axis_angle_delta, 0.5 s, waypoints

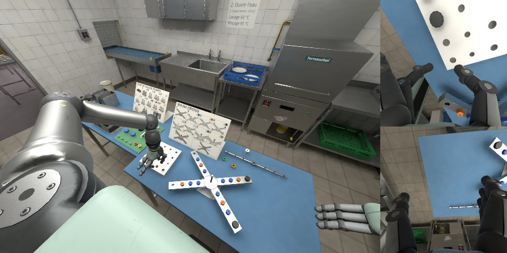R 397 -322 336, 0 0 -100, 0 100 0, 126, tips 0 -75 145, 23 74 147, 0 74 147, -23 74 147. L 371 417 96, -9 3 -100, 90 -42 -9, 38, tips 0 29 145, 23 -101 131, 0 -27 146, -23 -103 129. Base. Head 30 43. Camera 125 43 787, 63 37 -69, 50 -86 0

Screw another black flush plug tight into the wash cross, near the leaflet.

right position: 0.0 0.0 0.0; thumb: 0.0 0.0 0.0; index: 0.0 0.0 0.0; middle: 0.0 0.0 0.0; ring: 0.0 0.0 0.0
left position: 0.9 8.5 -1.0; rotation: 0.14 -0.31 0.94 1.2; gripper: 3.8; thumb: 0.0 0.1 0.0; index: 0.0 -0.2 -0.2; middle: 0.0 0.0 0.0; ring: 0.0 0.0 0.1
base: 0.0 0.0 0.0
